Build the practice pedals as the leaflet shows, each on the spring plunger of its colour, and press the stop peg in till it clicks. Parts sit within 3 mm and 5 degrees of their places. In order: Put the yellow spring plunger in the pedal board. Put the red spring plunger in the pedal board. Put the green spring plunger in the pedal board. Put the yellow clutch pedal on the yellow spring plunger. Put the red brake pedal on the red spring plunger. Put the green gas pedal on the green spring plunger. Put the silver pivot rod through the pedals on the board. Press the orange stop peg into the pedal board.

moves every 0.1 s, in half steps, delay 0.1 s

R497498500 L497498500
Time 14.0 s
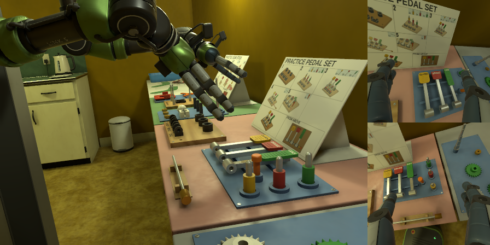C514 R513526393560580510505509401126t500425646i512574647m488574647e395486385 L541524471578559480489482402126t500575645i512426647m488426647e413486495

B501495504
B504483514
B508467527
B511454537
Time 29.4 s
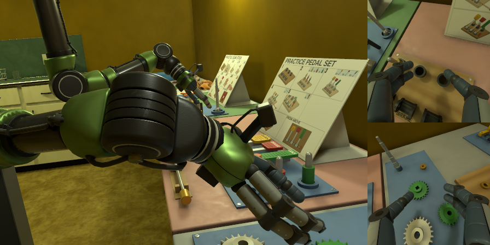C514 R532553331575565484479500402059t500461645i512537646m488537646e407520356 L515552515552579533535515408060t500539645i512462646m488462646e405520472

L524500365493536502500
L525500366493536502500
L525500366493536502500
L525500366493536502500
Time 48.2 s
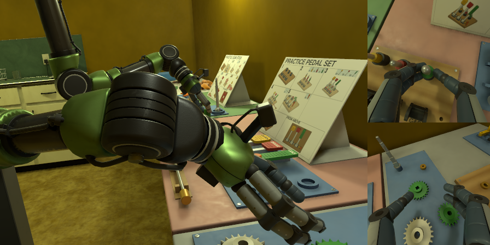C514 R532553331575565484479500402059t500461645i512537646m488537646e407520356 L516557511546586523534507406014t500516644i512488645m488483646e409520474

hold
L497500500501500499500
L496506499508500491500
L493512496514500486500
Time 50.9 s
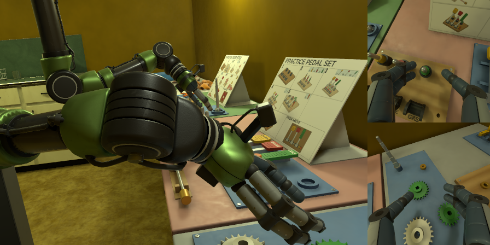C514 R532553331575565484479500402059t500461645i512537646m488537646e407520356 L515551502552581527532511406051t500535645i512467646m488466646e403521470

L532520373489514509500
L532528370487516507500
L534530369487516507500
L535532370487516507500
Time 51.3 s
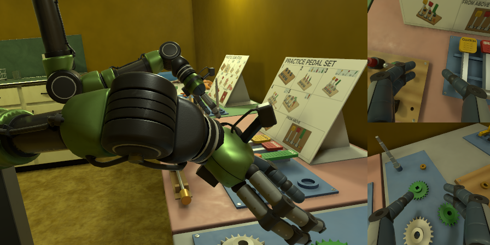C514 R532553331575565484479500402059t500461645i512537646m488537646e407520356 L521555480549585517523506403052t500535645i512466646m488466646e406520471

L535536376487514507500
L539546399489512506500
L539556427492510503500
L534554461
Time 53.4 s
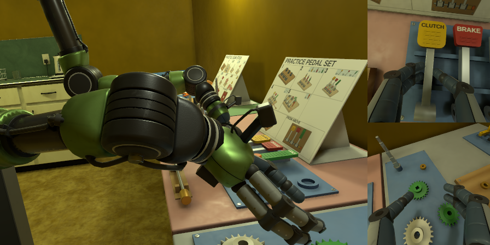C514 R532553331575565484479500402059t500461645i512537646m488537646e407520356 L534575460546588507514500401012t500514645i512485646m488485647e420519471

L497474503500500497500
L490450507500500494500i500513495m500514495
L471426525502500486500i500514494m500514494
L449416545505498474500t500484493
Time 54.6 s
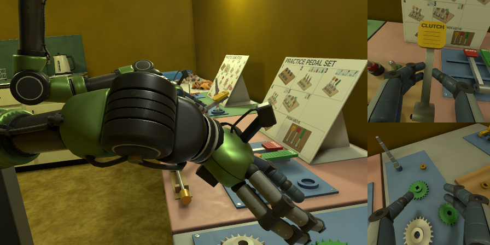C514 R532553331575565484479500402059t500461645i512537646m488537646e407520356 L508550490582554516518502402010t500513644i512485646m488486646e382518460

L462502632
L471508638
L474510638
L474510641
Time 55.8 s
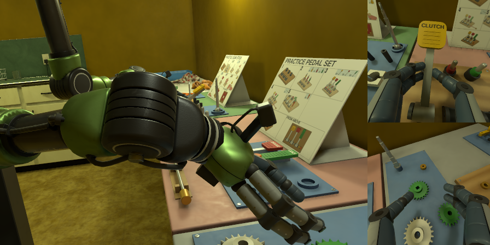C514 R532553331575565484479500402059t500461645i512537646m488537646e407520356 L496554549584551517518503402010t500513644i512485646m488486646e407520479

hold
hold
hold
hold
hold
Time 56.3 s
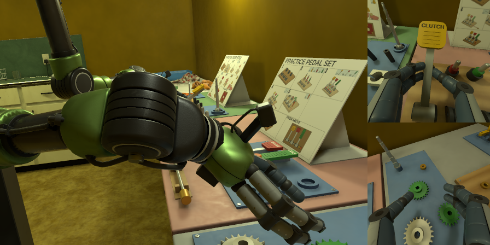C514 R532553331575565484479500402059t500461645i512537646m488537646e407520356 L496554549584551518519503402010t500513645i512485646m488486646e407520479

hold
L498498496
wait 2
Lt500485494
hold
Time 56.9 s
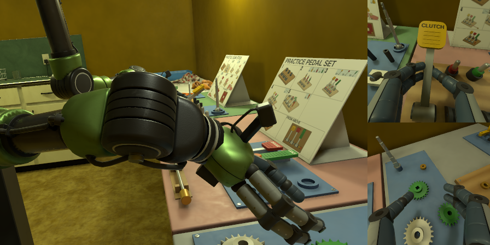C514 R532553331575565484479500402059t500461645i512537646m488537646e407520356 L496554549584551518519503402010t500513645i512485646m488486646e407520479

hold
L497502500
L497506500
L497512500
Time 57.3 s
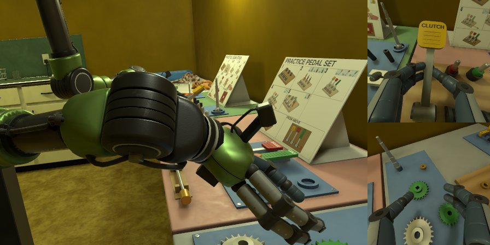C514 R532553331575565484479500402059t500461645i512537646m488537646e407520356 L496554549584551517519503402010t500513645i512486646m488486646e407520479

L497516500t500485494i500513495m500514494
L497524500
L499532499
L499534499
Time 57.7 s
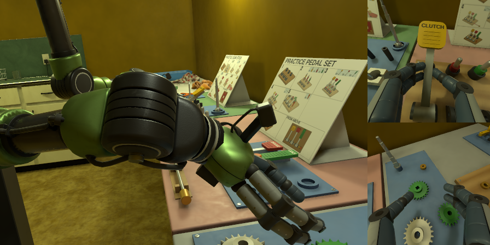C514 R532553331575565484479500402059t500461645i512537646m488537646e407520356 L496558549584551517519503402011t500513645i512486646m488486646e407520480

L499532499500500503500
L499520499
hold
L499500499
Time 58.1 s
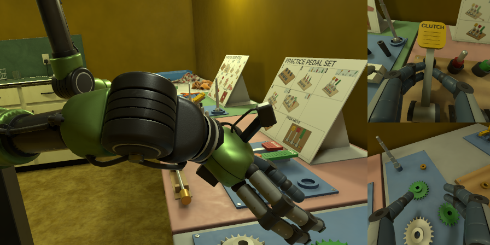C514 R532553331575565484479500402059t500461645i512537646m488537646e407520356 L496563549584552517519503402010t500513645i512486646m488486646e407520480

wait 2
L497498500t500493498i500507498m500507498
L497494500t500501500i500501500m500501500
L496488499t500501500i500499500m500498500
L496482499t500502500i500497500m500497500
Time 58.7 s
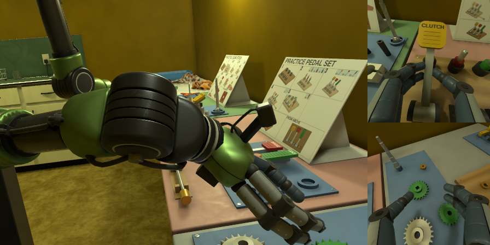C514 R532553331575565484479500402059t500461645i512537646m488537646e407520356 L496563549583552517519503402013t500515645i512485647m488485647e407520480

L493470499t500503500i500496500m500496500
L491462495t500509500i500492500m500492500
L494450475499500501500t500518500i500484500m500485500
L500446450499500504500t500517500i500484500m500485500
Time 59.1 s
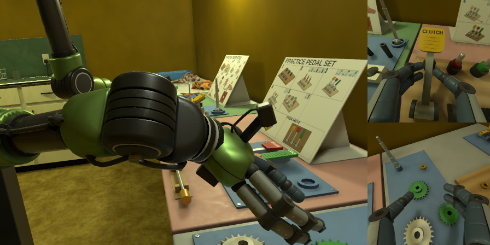C514 R532553331575565484479500402059t500461645i512537646m488537646e407520356 L495558548583552518519503402024t500520646i512480647m488480647e406520478

L515460418499502510500m500488500
L529482395498502514500
L538500379496502516500
L541506373495502517500
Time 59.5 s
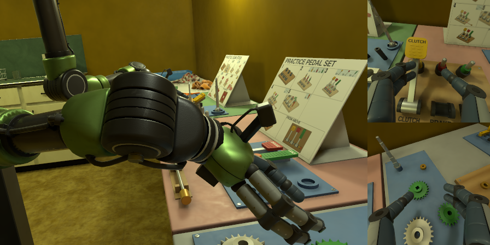C514 R532553331575565484479500402059t500461645i512537646m488537646e407520356 L498552534580558517518503402052t500535646i512466647m488466647e402521469

L541508373495502517500
L541508373496502516500
L541508373496502516500
L541508373496502516500
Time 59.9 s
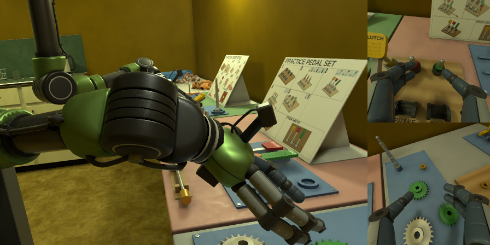C514 R532553331575565484479500402059t500461645i512537646m488537646e407520356 L505554513573566515517503402053t500535646i512466647m488466647e396520465

L541508373495502517500
L541508373495502517500
L542508374495502517500
L542508374493502516500
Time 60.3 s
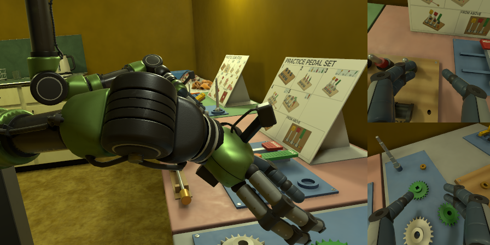C514 R532553331575565484479500402059t500461645i512537646m488537646e407520356 L513556491566574513517502401053t500535646i512466647m488466647e394520467

L542508374493502516500
L541508373495502517500
L544508373495504517500
L542508374495504517500
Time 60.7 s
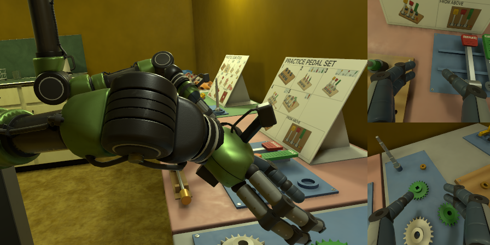C514 R532553331575565484479500402059t500461645i512537646m488537646e407520356 L520558469558581510516501401053t500535646i512466647m488466647e401521470

L544512376495502517500
L542516380496502516500
L544530404496502513500
L541542434497502509500
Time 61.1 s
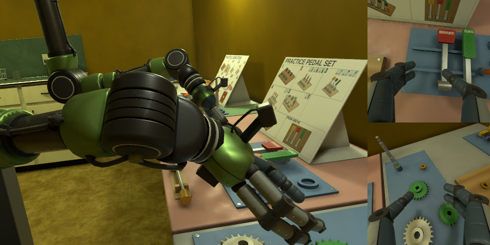C514 R532553331575565484479500402059t500461645i512537646m488537646e407520356 L528560448550586508515501401053t500535646i512466647m488466647e413520469

L535546467
L525540488
L514524500497500500500
hold
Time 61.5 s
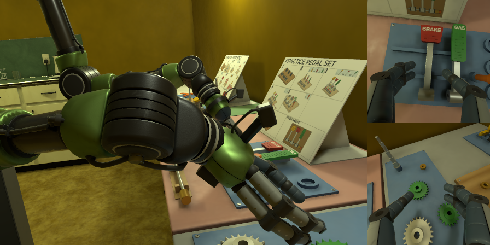C514 R532553331575565484479500402059t500461645i512537646m488537646e407520356 L534568441547588507514501401053t500535646i512466647m488466647e419519468

hold
hold
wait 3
L497500503
hold
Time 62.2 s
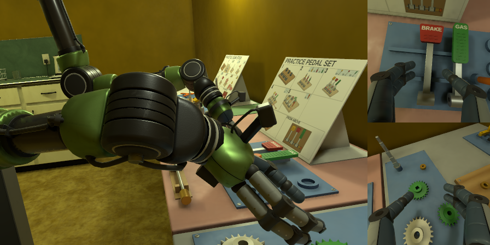C514 R532553331575565484479500402059t500461645i512537646m488537646e407520356 L534569442547588506514500401053t500535646i512466647m488466647e420519468

hold
hold
L511522503t500496500i500504500m500504500
L521542504t500488500i500512500m500512500
L521540504501500501500t500488500m500512500
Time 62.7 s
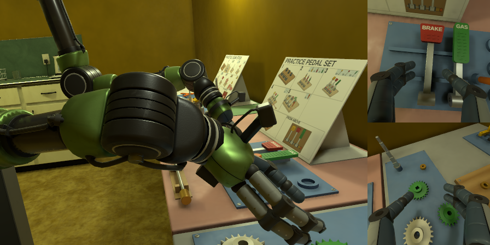C514 R532553331575565484479500402059t500461645i512537646m488537646e407520356 L535571442547588506514500401050t500534646i512467647m488467647e421519467

Lt500488500i500512500m500512500
Lt500488500i500512500m500512500
Lt500489500i500512500m500512500
Lt500493498i500505499m500506499
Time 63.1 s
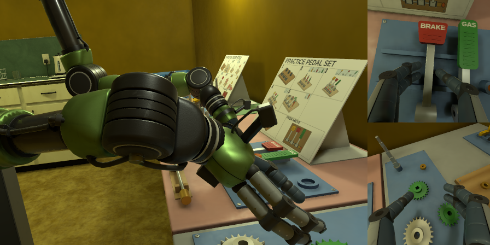C514 R532553331575565484479500402059t500461645i512537646m488537646e407520357 L537575442546588507514500401020t500519646i512481647m488481647e423518467

Lt500499500i500503500m500503500
Lt500495498i500503498m500504498
Lt500490496i500508497m500508497
Lt500483493i500513495m500513495
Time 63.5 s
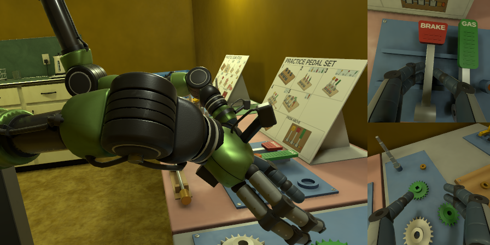C514 R532553331575565484479500402059t500461645i512537646m488537646e407520356 L537575442546588507514500401012t500515645i512486646m488485647e423518467

L497494500t500481491i500514494m500515494
L496476502500500497500i500515495m500516494
L493454507i500515494
L480434530503500489500t500483492
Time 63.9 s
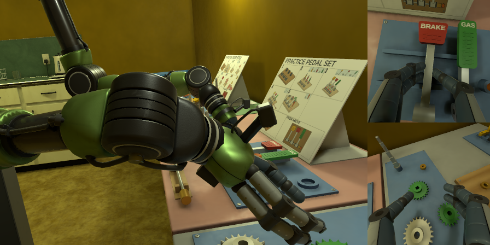C514 R532553331575565484479500402059t500461645i512537646m488537646e407520356 L537572443547588507514500401010t500513644i512486646m488486646e422518467

L463422553504500482500m500515494
L444430579506498473500
L434442592506498467500t500484493i500514494
L428456602508498466500
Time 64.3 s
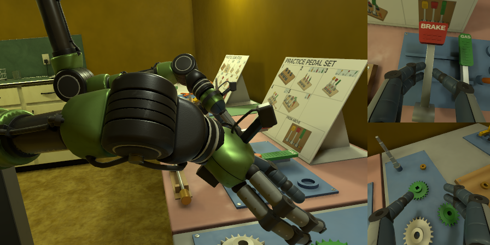C514 R532553331575565484479500402059t500461645i512537646m488537646e407520356 L529560454558581510515501401010t500513644i512486646m488486646e408520470

L428462605508498463500
L428464605508496463500
L429466604509496464500
L430468605509496464500
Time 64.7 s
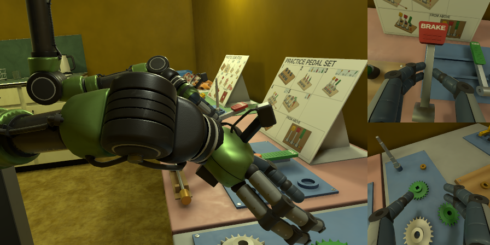C514 R532553331575565484479500402059t500461645i512537646m488537646e407520356 L517554472574566513516501401010t500513644i512486646m488486646e388519468

L433472608509498467500
L441480615506498473500
L449488620504498482500
L461500625
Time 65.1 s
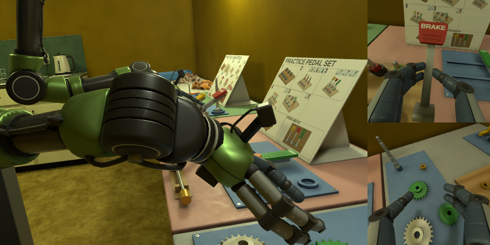C514 R532553331575565484479500402059t500461645i512537646m488537646e407520356 L507549491584552516517502402010t500513644i512486646m488486646e381517459

L469508628501498496500
L473514627t500485494m500514494
L475514625
L476512615
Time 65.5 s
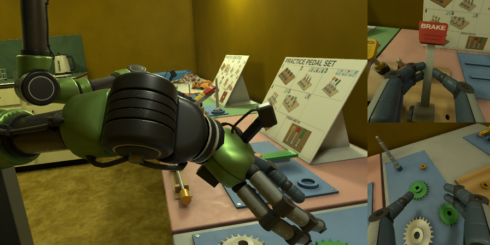C514 R532553331575565484479500402059t500461645i512537646m488537646e407520356 L502551513585550517518502402010t500514645i512486646m488486646e392519459

L478510601
L483508575
L490506554
L494504530i500513495
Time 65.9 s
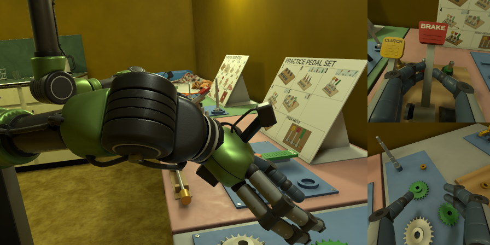C514 R532553331575565484479500402059t500461645i512537646m488537646e407520356 L499553527585550517518502402010t500514645i512486646m488486646e399520465

L498500514
Lt500485494
hold
hold
hold
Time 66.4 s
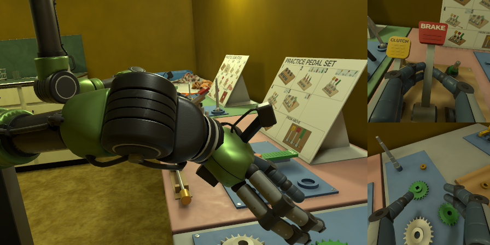C514 R532553331575565484479500402059t500461645i512537646m488537646e407520356 L499553529585551517518502402010t500514645i512486646m488486646e400520466

L496502499501500501500
L493506499
L493510499
L494516500
L497524500
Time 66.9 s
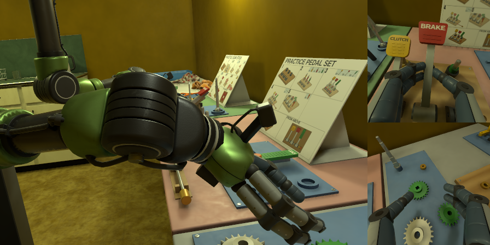C514 R532553331575565484479500402059t500461645i512537646m488537646e407520356 L499555529584551517518503402010t500514645i512486646m488486646e400520466

L499532499
L499536499499500501500
L499536499
L497524500
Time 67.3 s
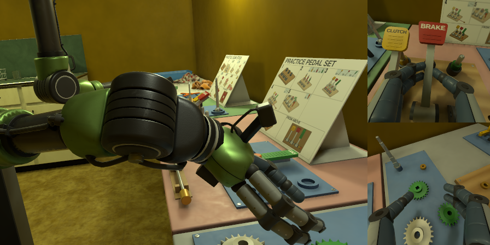C514 R532553331575565484479500402059t500461645i512537646m488537646e407520356 L499560529584551517518503402010t500514645i512486646m488486646e400520467

hold
hold
hold
R497498500477482503500 L497498500t500493498i500507498m500507498
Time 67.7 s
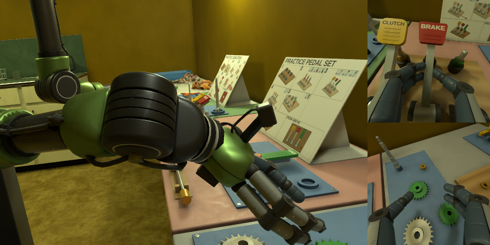C514 R532553331575565484479500402059t500461645i512537646m488537646e407520356 L499563529584552517518503402011t500514645i512486646m488486646e400520467

R497498500456462508500 L497494500t500500499i500501500m500501500
R500496500439448511500 L496488499t500501500i500498500m500498500
R499498499437444514500 L493482499t500502500i500497500m500497500
R499498499435444516500 L491470497t500503500i500496500m500496500
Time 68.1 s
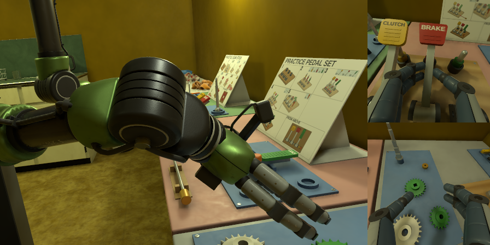C514 R532552331575564484504470405059t500461645i512537646m488537646e411520355 L498561529584552517518503402014t500516645i512485647m488484647e400520466

R497500500435444516500 L491462495t500508500i500492500m500492500
R497500500435444516500 L498448476499502504500t500517500i500485500m500485500
R499498501434444514500 L507444452499502510500t500523500i500478500m500478500
R500498500434444514500 L525458422498502514500t500521500i500479500m500479500
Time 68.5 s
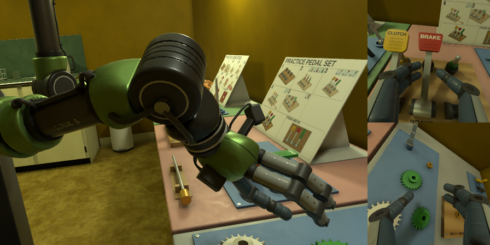C514 R532553331575564484537439430059t500461645i512537646m488537646e415519354 L498554526583554516518503402042t500531645i512471647m488471647e398520464

R500498500434446514500 L540480397496500518500
R499498499435446516500 L551498383495500523500
R497498500435446516500 L555502378496502524500
R497498500434444514500 L556504377495502523500
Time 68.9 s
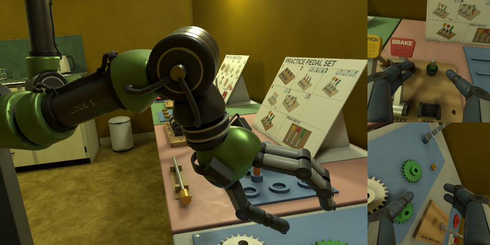C514 R532553331575564484559424474059t500461645i512537646m488537646e418519355 L506552507575565515517503402069t500544645i512457647m488457647e393520463

R499498501434444514500 L555504378495502523500
R499498501434444514500 L555504378494502524500
R499498501434446514500 L555504376494502524500
R497500500434446514500 L556504377494502524500
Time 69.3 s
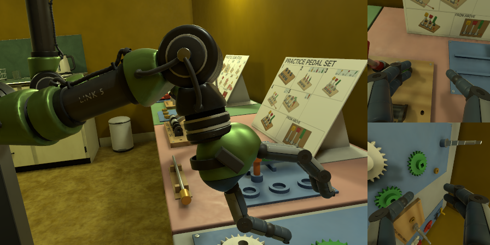C514 R532552331575564484566429525059t500461645i512537646m488537646e417519357 L515553486565575513517503401070t500544645i512457647m488457647e396520468

R497500500434446514500 L556506377494502524500
R497500500434444514500 L556504377494502524500
R499498499434444514500 L556504377494502524500
R499498501434444514500 L556504377494502524500
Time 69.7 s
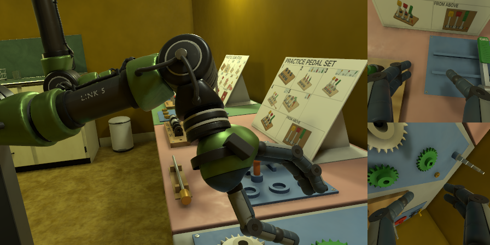C514 R532553331575565484555454570059t500461645i512537646m488537646e414519359 L525555465553584510516502401070t500544645i512457647m488457647e408520470

R497500500435444513500 L556504377494502524500
R499500501435444513500 L555504378495502526500
R497500500435444513500 L555504378496502524500
R497498500434444512500 L556506380495502523500
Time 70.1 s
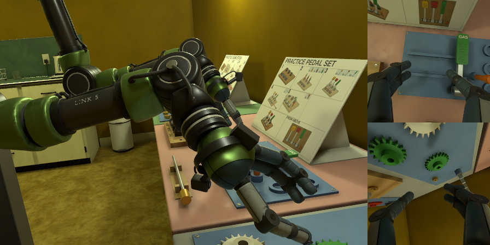C514 R532553331575565484529490595059t500461645i512537646m488537646e409520359 L535556444540591508515502401070t500544645i512457647m488457647e425518467

R497498500434444512500 L557512385495500523500
R497498500434444512500 L550528407493500519500
R497498500435446513500 L541542434496500513500
R497498500435444513500 L529550467
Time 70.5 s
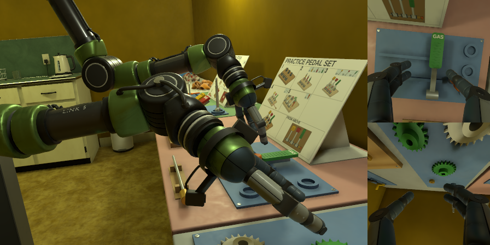C514 R532553331575565484495529595059t500461645i512538646m488537646e403520360 L544561427528596505515501401070t500544645i512457647m488457647e441512461

R497498503438448513500 L517544488
R497498503456462508500 L507528498
L501512501
R497498500493494499500
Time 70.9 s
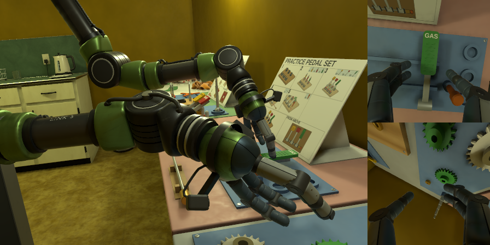C514 R532553331574565484471554579059t500461645i512538646m488537646e399521360 L547566425528596505515501401070t500544645i512457647m488457647e444510460

hold
L499500501499500501500
hold
L499498501
